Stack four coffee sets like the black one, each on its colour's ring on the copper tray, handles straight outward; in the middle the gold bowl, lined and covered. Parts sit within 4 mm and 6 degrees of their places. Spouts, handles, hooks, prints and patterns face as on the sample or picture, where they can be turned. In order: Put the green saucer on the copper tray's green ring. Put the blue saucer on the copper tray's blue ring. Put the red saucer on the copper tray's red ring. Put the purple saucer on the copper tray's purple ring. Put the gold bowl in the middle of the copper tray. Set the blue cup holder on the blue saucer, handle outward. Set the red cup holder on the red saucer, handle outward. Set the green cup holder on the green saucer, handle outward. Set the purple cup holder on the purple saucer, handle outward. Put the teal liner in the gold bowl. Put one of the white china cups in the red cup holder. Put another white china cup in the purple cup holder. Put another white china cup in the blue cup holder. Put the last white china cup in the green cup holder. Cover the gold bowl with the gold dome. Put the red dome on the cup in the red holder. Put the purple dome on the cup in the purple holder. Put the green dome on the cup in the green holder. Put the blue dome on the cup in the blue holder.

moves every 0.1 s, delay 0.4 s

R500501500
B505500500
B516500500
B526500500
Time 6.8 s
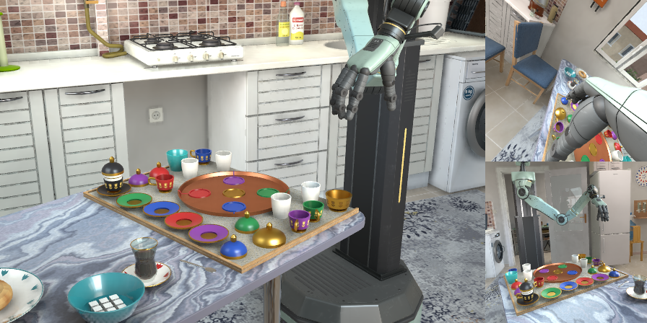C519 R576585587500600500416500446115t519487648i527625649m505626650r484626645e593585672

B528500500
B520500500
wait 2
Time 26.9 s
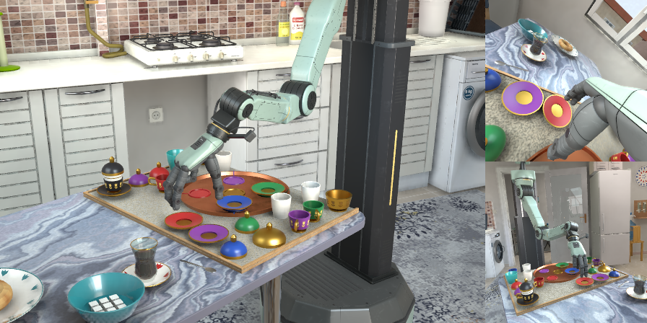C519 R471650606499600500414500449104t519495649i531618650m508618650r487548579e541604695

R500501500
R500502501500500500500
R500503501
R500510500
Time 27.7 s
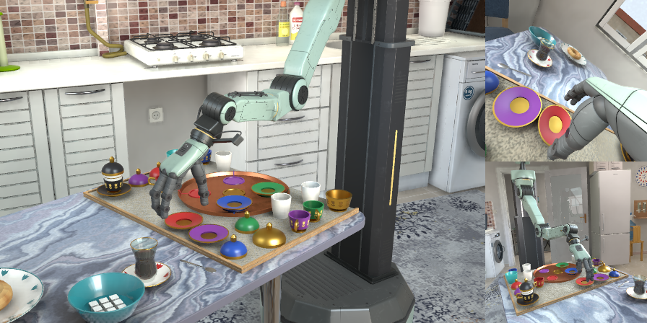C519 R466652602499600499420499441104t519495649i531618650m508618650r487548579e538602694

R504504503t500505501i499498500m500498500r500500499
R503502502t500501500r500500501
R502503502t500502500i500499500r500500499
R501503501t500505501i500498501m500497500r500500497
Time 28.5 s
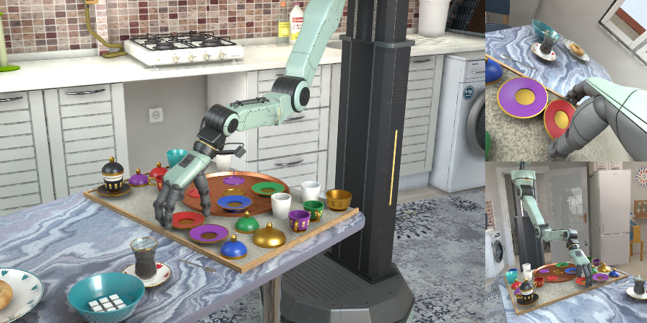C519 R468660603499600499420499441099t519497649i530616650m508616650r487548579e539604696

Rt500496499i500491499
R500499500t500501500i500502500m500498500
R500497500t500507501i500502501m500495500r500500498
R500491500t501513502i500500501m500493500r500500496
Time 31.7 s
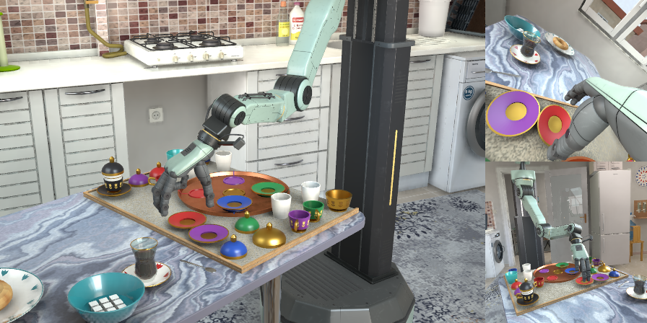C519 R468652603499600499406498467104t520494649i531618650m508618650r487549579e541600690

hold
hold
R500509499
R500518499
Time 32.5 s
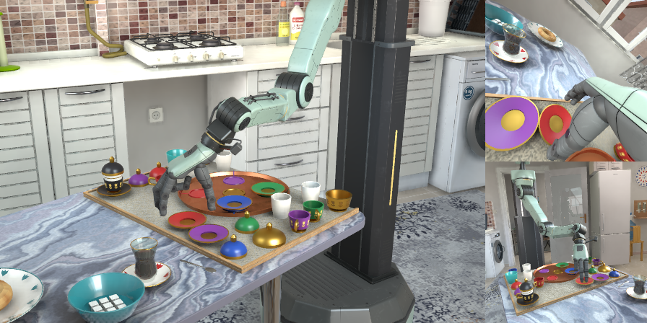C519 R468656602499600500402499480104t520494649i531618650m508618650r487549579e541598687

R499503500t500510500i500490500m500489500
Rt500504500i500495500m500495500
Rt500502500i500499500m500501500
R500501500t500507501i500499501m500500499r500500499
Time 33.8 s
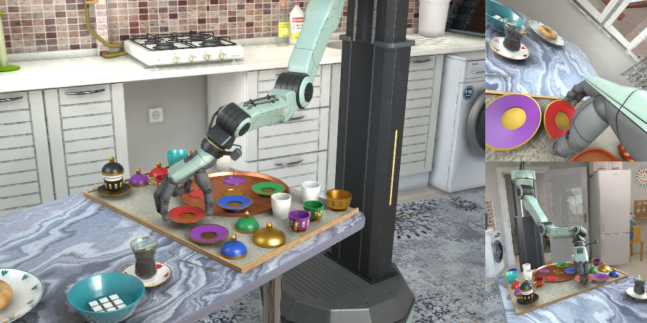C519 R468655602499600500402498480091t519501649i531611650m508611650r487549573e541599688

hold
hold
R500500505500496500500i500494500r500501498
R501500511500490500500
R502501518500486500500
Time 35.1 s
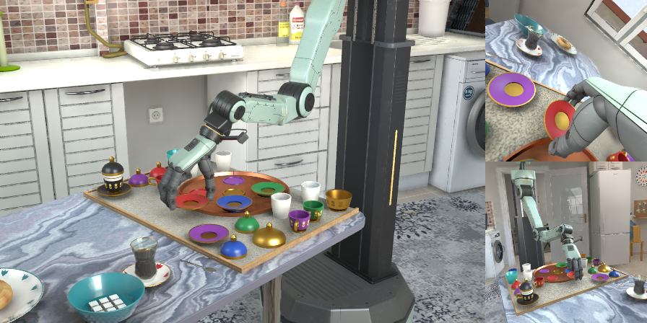C519 R469653618498600499416498446091t520501649i531611650m508611650r487551567e545612708

R502501530501482499500
R502502530501483499500
R502503529500483499500
R502503528500482499500
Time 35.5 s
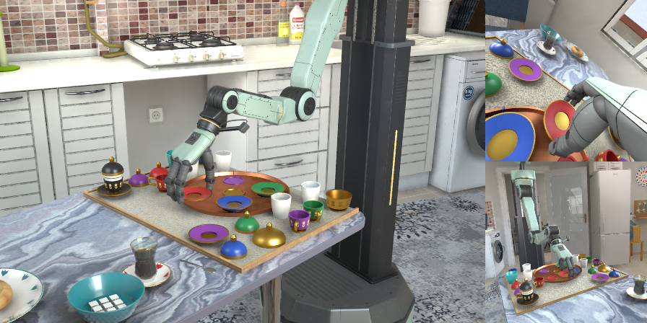C519 R471653631498600499434498425091t520501649i531611650m508611650r487551567e547617719

R502504526500483500500
R501506520501485500500
R501508513501488499500
R500510506
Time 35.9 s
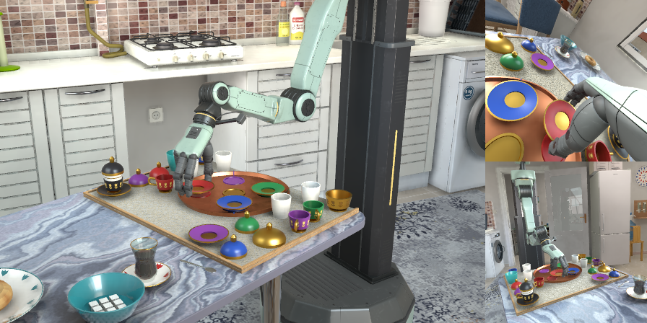C519 R472653644499600498457498410091t520501649i531611650m508611650r487551567e547619726

R500513502t500508501i500496501m500497500
R501511500500500500500t500503500i500499500m500499500
R500507499t500499500i500501500m500501500
R500504500
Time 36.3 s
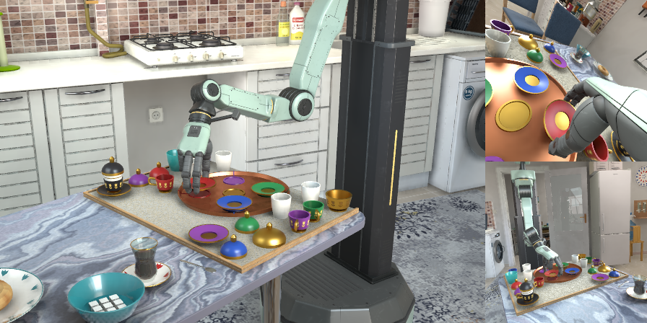C519 R472656652500600498476498403091t520501649i531611650m508611650r487551567e546619728

R500502500t500499500i500501500m500501500
Rt500499500i500501500m500501500
Rt500497500i500503500m500503500
Rt500496500i500504500m500504500
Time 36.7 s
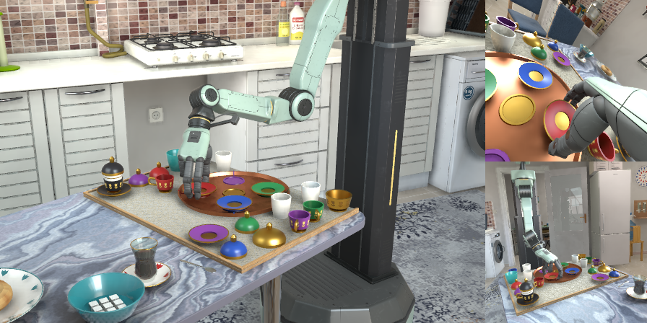C519 R473659652500600498476498403093t520499649i531612650m508612650r487551567e546619729

Rt500498500i500504500m500504500r500499504
Rr500499506
R500499500r500499506
R500496500r500499507
R500490500r500499506
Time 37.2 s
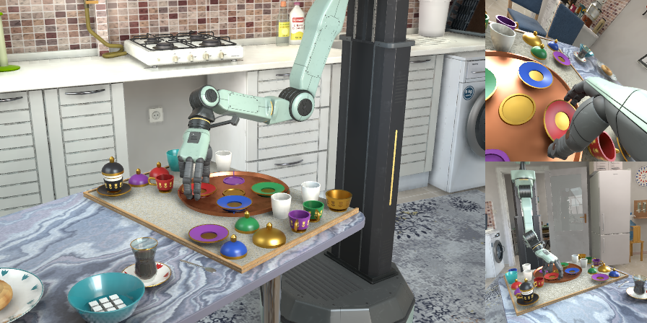C519 R473659652500600498476498403101t520495649i531616650m508615650r487551567e546619729

R500484497t500499500m500501500r500499505
R502484484500502500500r500499503
R505489469501504500500
R506493456501505500500m500501500
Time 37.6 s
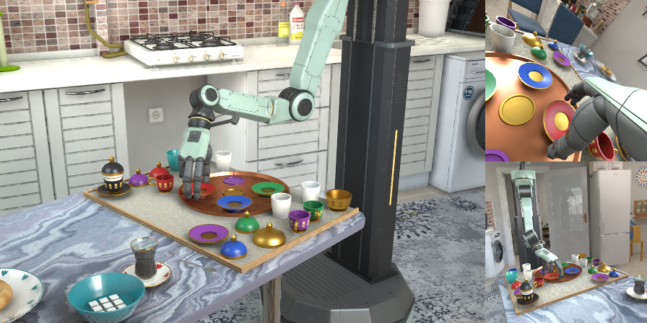C519 R473658652500600498476498403102t520496649i531617650m508617650r487549575e546619729

R508496448500506500500
R508498445499507500500
R508498445499508500500
R509498445499507501500
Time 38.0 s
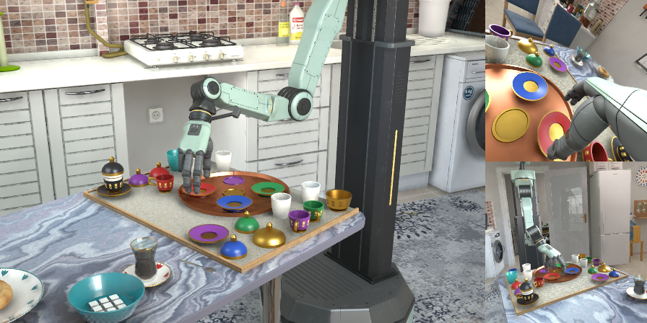C519 R474651642500600499472499404103t519495649i531617650m508617650r487548579e544617722

R509499444499507501500
R508500445499507501500
R508501446499507501500
R508502450499507500500
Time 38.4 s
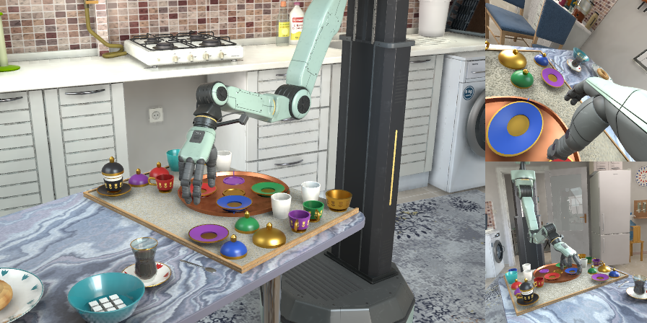C519 R478650618500600499462499407104t519495649i531617650m508618650r487548580e541611709

R507503457499507500500
R504505470499507501500
R502506483499505501500
R501504493
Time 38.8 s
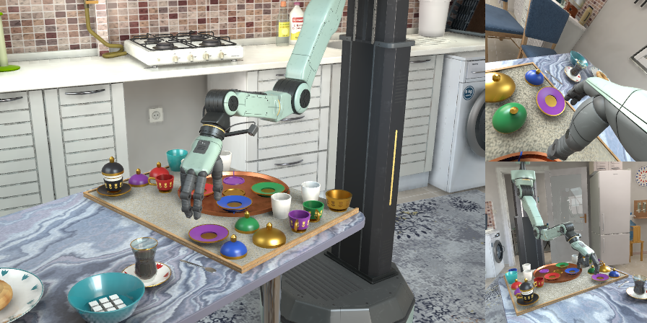C519 R481650594500600499453499412104t520495649i531617650m508618650r487548580e539601692

R500502498499501500500
hold
hold
hold
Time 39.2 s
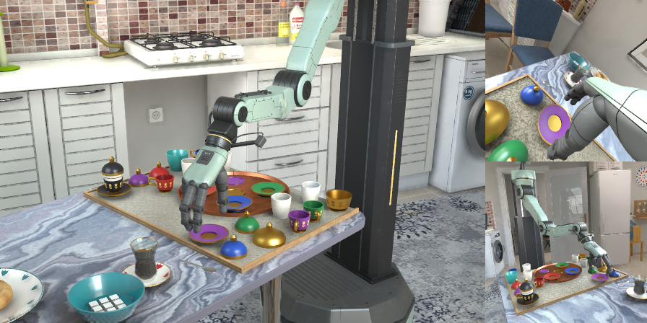C519 R483652583499600499445499416104t520495649i531617650m508618650r487548580e540596685

hold
hold
R499501501
hold
hold
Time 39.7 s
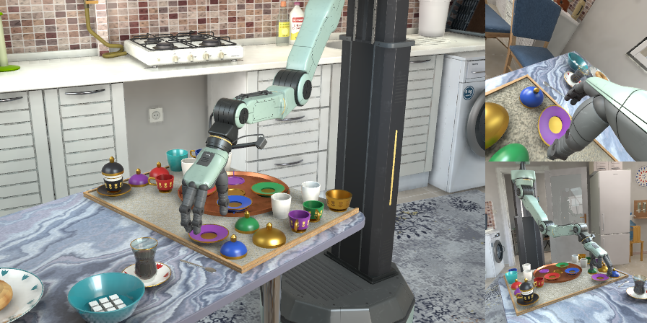C519 R483652583499600499445499417104t520495649i531617650m508618650r487548580e540596686

hold
R500510500
R500518500
R500519500
R501515501t500502500i500498500m500499500
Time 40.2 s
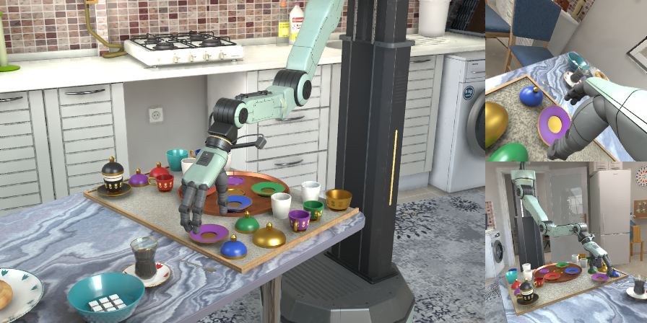C519 R483652583499600499445499417104t520495649i531617650m508618650r487548580e539596686

R504510505t500503501
R506505508t500507501i499496501m500496500r500500497
R505502508t499500500i500499500m500500499r500500501
R504503507t500499499i500498500m500499500r500500501
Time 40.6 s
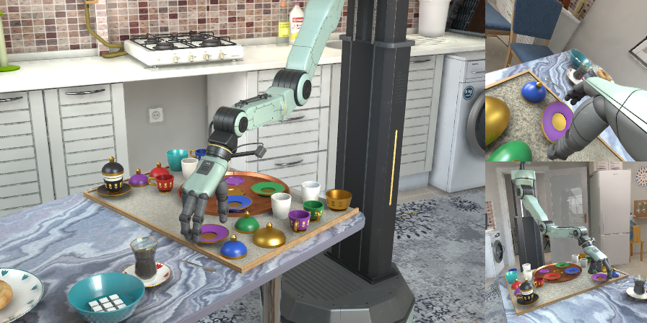C519 R483659583500600499445499417103t520495649i531617650m508618650r487548580e539596686

R502504504t500500499i500496500m500497500
Rt500505500m500492501
R499502499t500505500i500495500m500495500
Rt499500500i500496500m500500499
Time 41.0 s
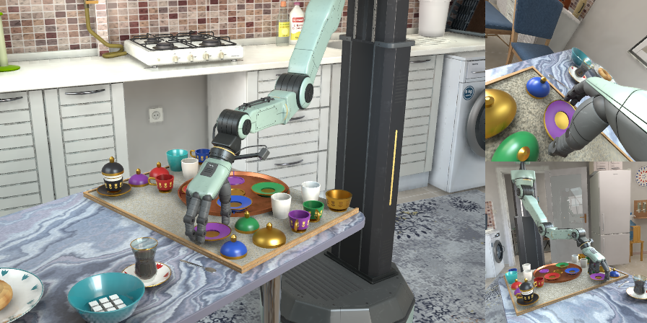C519 R485660586499600498445498417098t519498649i531614650m508616649r487548580e542600689

Rt500501500i500501500m500500499
R500501500t500506501i500501500m500498500r500500499
R500500500t501511501i500498500m500495500r500500496
R500497500t501512501i500495500m500494500
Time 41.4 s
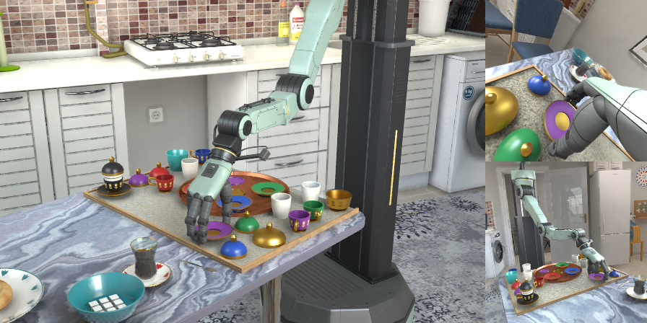C519 R485661587499600499445499417093t519499648i531610650m508612650r487548580e542600689

R500491500r500500496
R500486500i499494501m500493501r500500497
R500486500r500500497
R500488500m500493500r500500497
R500493500i500495500r500501497
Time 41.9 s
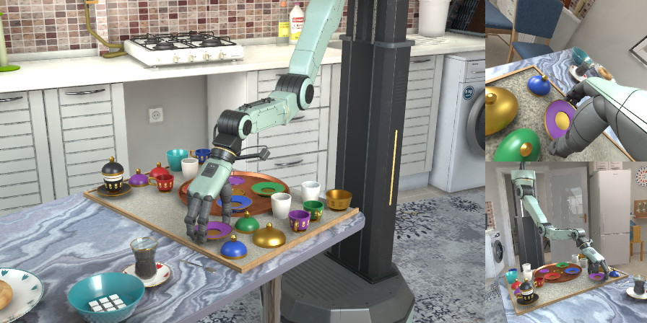C519 R485659587499600499445499417091t520501649i531611650m508612649r487548576e542600690

hold
Rt500511501m500494500r500501497
hold
R500500501r500501497
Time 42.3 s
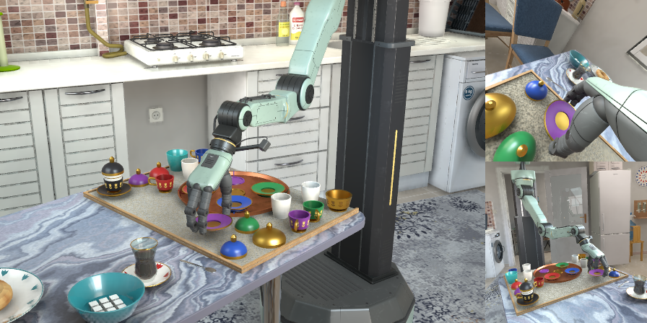C519 R485653587499600498445498417091t520501649i531610650m508612650r487548573e542600690

R501498508500503500500
R502496518500506500500
R504496531501507501500r500502499
R505498542501508500500
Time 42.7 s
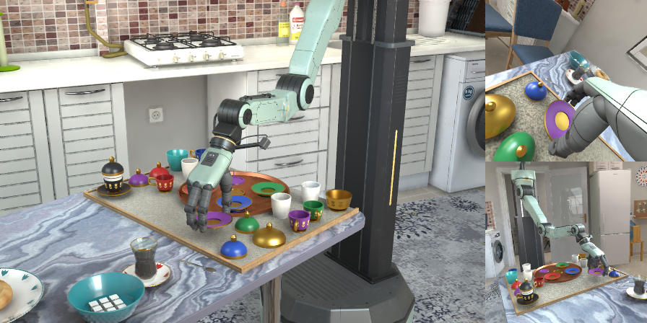C519 R485653587499600499445499417091t520500649i531610650m508611650r487550569e542601690

R506500549500510500500
R507501553500510500500
R507502555501509500500
R506503554502509500500
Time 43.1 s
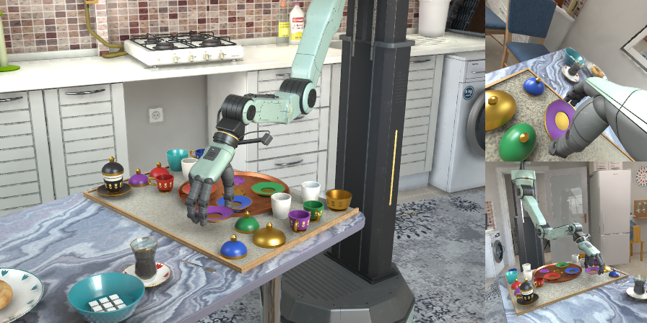C519 R487651597499600499438498422091t520500649i531610650m508611650r487551568e547609699

R506503554502510500500
R506503554501510499500
R507503555501510499500
R507504555501510500500
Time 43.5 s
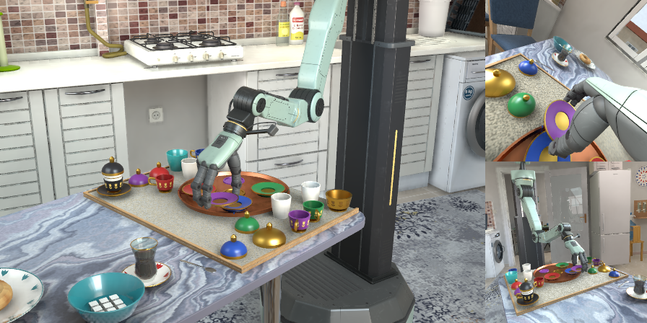C519 R489651620498600498427498432091t520500649i531610650m508611650r487552567e556619717

R506504555501510500500
R507504554502509500500
R506505552502509500500
R505507548501509500500
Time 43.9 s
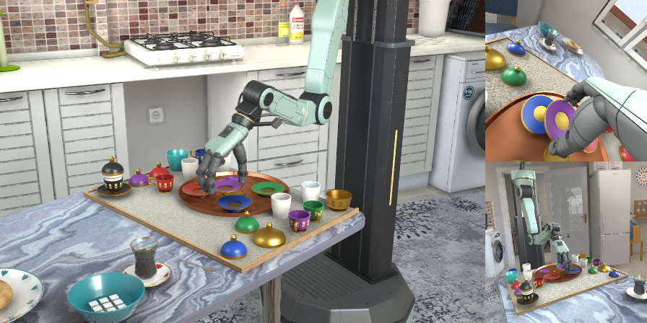C519 R492651644498600499417498444091t520500649i531610650m508611650r487552567e565624733

R505508538501508500500
R504510527501507500500
R501512514
R500513504t499508501i500497501m500496500
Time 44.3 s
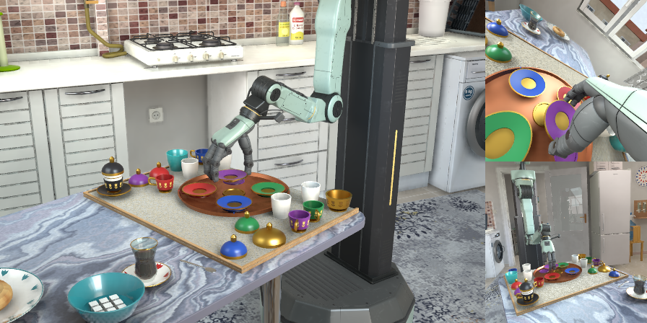C519 R495653667498600500410498456091t520500649i531610650m508611650r487552567e576625748

R500511499t500503500i500499500m500499500
R500507499t500499500i500501500m500501500
R500504500
Rt500499500i500501500m500501500
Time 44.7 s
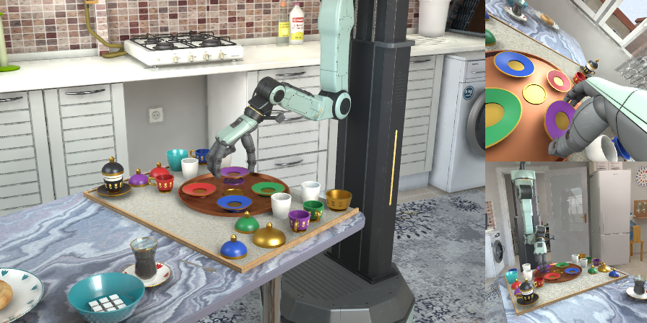C519 R496657677498600500407498463091t520500649i531610650m508611650r487552567e581625753

R500501500i500501500m500501500
Rt500497500i500503500m500503500
Rt500496500i500504500m500504500
Rt500497500i500504500m500503500r500499502
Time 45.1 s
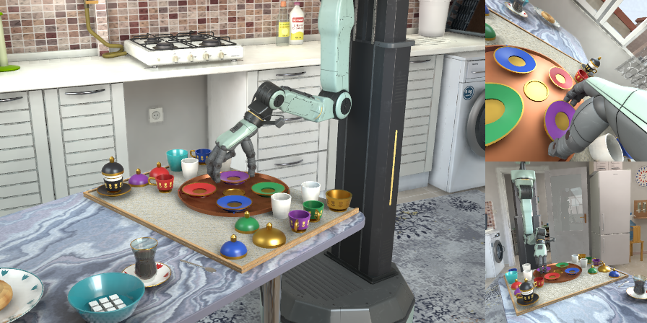C519 R496659677498600501407498463095t520498649i531612650m508613650r487552567e581625753

Ri500503500r500497507
R500499500t500501500r500497508
R500496500r500497508
R500490500r500499506
R502485499
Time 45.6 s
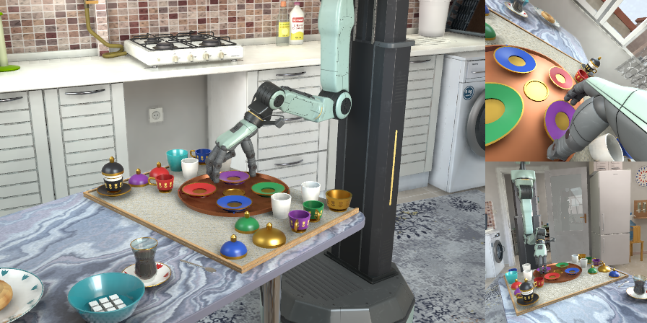C519 R496659677498600501407498463102t519495649i531616650m508617650r487551570e581625753

R512485492
R524488483500499499500t500502500i499498500m500499500r500500501
R533491476500498499500t500505500i500495500m500495500
R539493473500497500500t500508500i500492500m500492500
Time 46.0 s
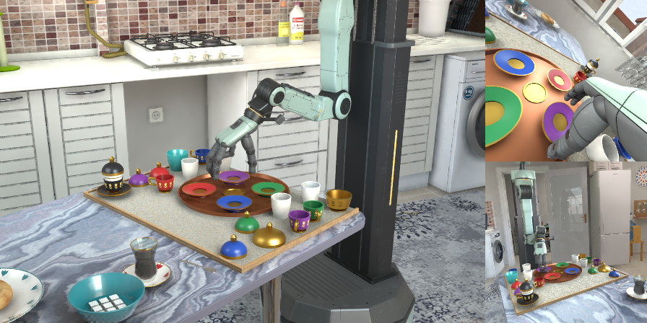C519 R497655677498600501407498463102t520496649i531617650m508617650r487548578e580625752

R542495472500497500500t500510500i500490500m500489500
R542496471500497499500t500503500i500499500m500499500
R542497471499497499500t500507500i500497500m500497499r500501498
R542497470499497499500t500501500i500498500m500498500r500500501
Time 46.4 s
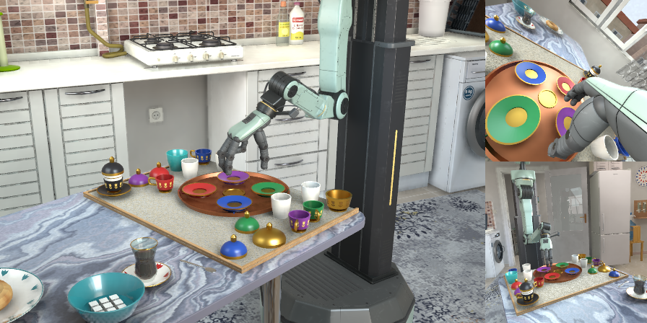C519 R510650667498600501408498461092t520501649i531612650m508612650r487548579e579625752

R542497470500497498500i500499500m500499500r500500501
R542497470500497498500t500504500i500497500m500497500r500499500
R542497471500497499500t500501500m500498500r499500500
R542497471500497499500t500503500i500498500r500500499
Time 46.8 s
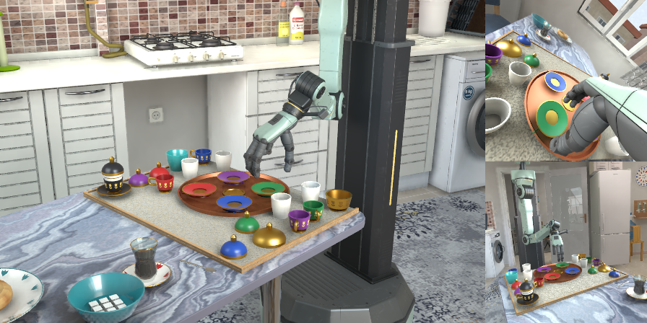C519 R529648654497600500410497457080t520508649i531607650m508607649r487549578e576625749

R542498470499497499500t500499500i500499500r500500501
R541499471500497499500
R537500474500497499500
R532501477500497499500
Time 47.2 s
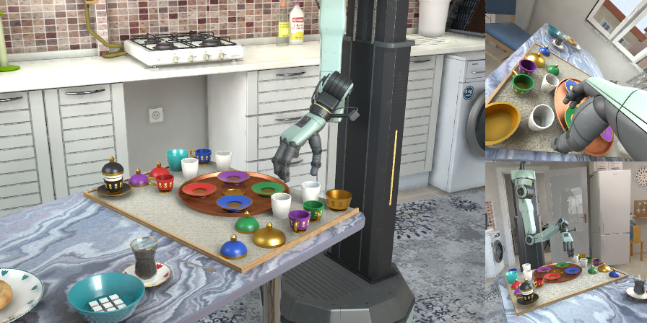C519 R548646642498600500412498453076t520509649i531604650m508604650r486548579e575625739

R523503484500497499500
R513505491
R506504496499499499500
hold
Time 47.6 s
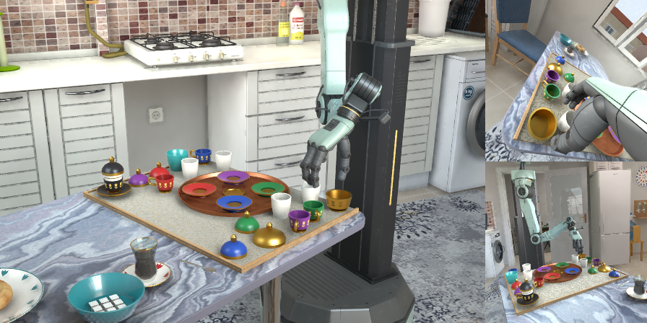C519 R565645630498600500414498450076t520509649i531604650m508604650r487548580e578623728

hold
hold
R499510500
R499518500
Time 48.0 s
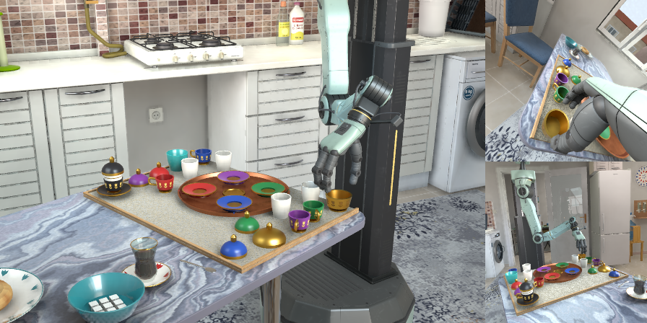C519 R568646627499600499415499448076t520509649i531604650m508604650r487548580e579623726

R500520500
R500517500t500501500i500498500m500498500
R500512500t500505500i500495500m500495500
R500507500t500508500i500492500m500492500
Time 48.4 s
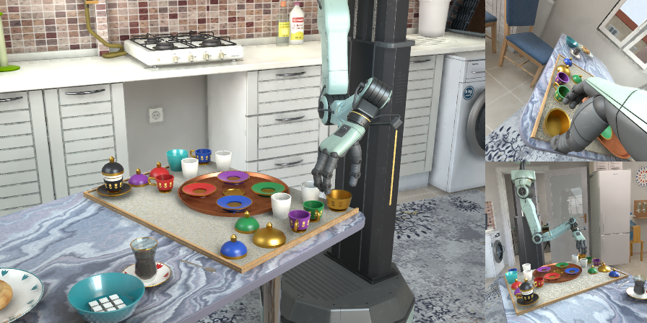C519 R568650627499600499415499448076t520509649i531604650m508604650r487548580e579623727

R500503500t500511500i500490500m500490500
Rt500502500i500499500m500499500r500500499
Rt500504500i499500500m500500499r500501497
Rt500508499i499498500m500498499r500500496
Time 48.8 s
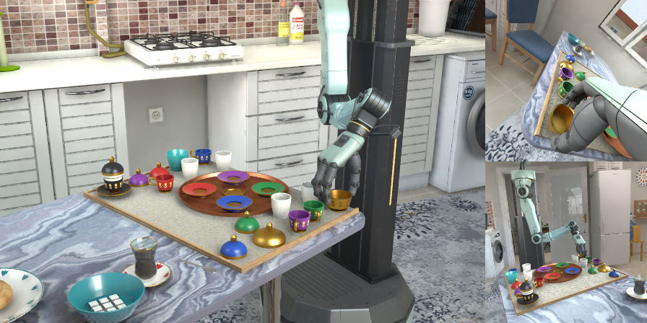C519 R568655627499600499415499448068t520513649i531599650m508600650r487548580e579623729

R500499500
R500497500t500510499i500494499m500494499r500500497
R500491500i500493499m500493499r500500497
R500485500r500500497
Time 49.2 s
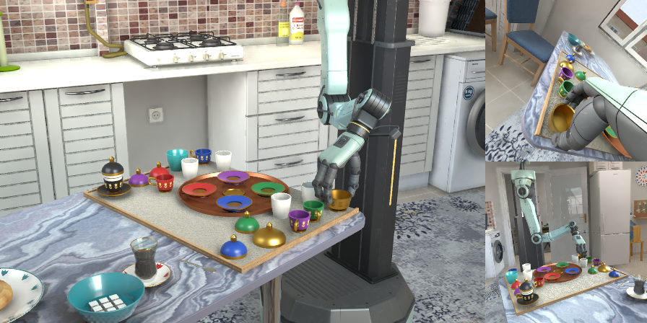C519 R568655627499600499415499448063t520515649i530598650m508598649r487549577e579623729

R500484500r500501497
R500487500t500510499r500501497
R500492500
Rr500501497
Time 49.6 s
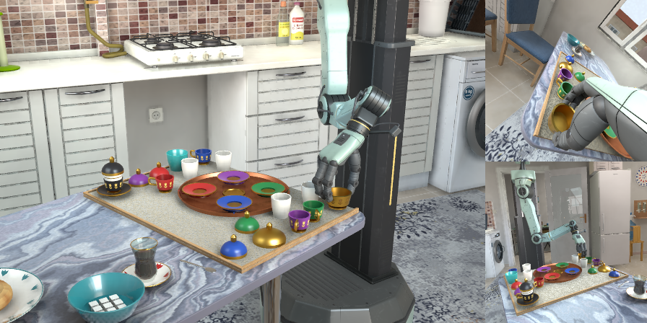C519 R568651627499600499415499448062t520516649i531596650m508597649r487548574e579623728

hold
hold
R499491500r500501498
R497481501
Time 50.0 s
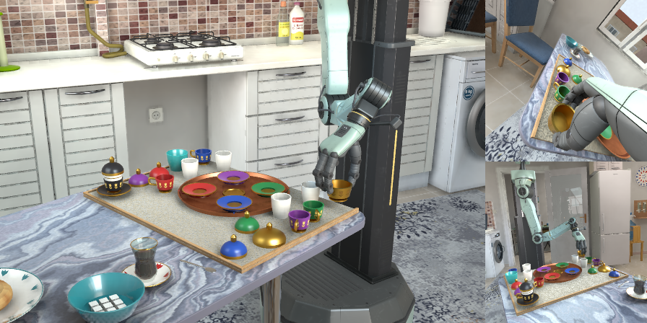C519 R568648627499600499415499448062t520516649i531596650m508597649r487549571e579623727

R491470503
R483466507
R469472511
R457484515
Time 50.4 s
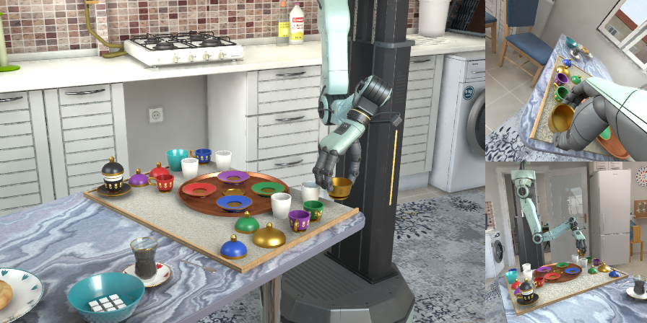C519 R568643627499600499415499448062t520516649i531596650m508597649r486551568e579623725

R451495518
R450503518
R451508518
R451511518
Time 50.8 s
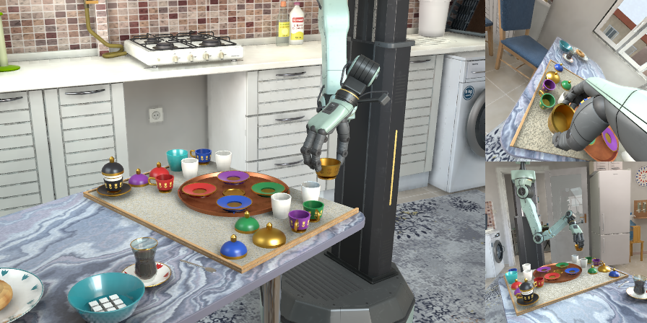C519 R555632632499600499415499448062t520515649i531596650m508597649r486551568e576623724

R451513517
R452514517
R452515517
R452516517
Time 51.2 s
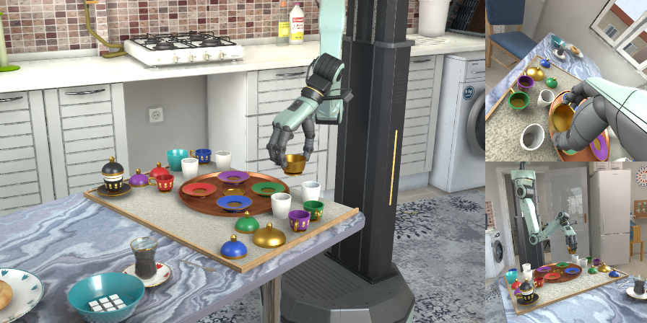C519 R533634640500600499415499448062t520515649i531596650m508597649r486551568e572624731

R455518516t501511499r500501500
R460520514
R471520511
R482520507
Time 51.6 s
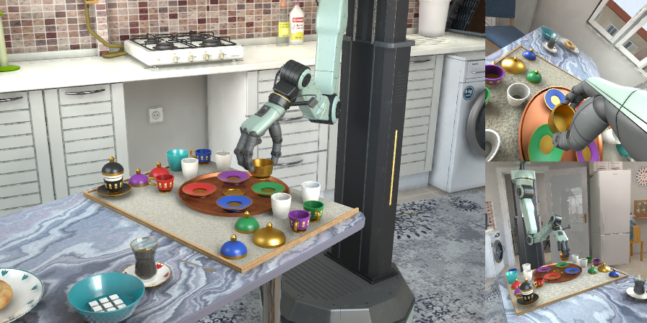C519 R511641648500600499415500448062t520515649i531596650m508597649r486551568e570624736

R492518502
R498515500t501508500i500496500m500496500
R501511500t500503500i500499500m500499500
R501507500t500499500i500501500m500501500
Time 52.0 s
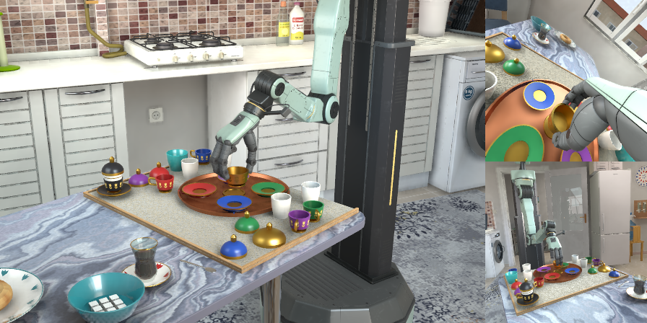C519 R498649653500600499415499448061t520516649i531596650m508597649r486552567e568624737

hold
Rt500499500i500501500m500501500
Rt500499500i500501500m500501500
Rt500497500i500503500m500503500
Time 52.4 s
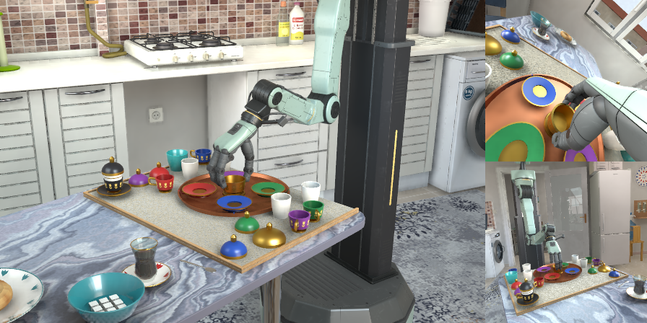C519 R497654653499600499415499448063t520515649i531597650m508597650r486552567e569625739

Rt500495500i500505500m500505500r500499503
Rr500499506
Rr500499506
Rr500499507
R500499500r500499506
R500496500r500498505
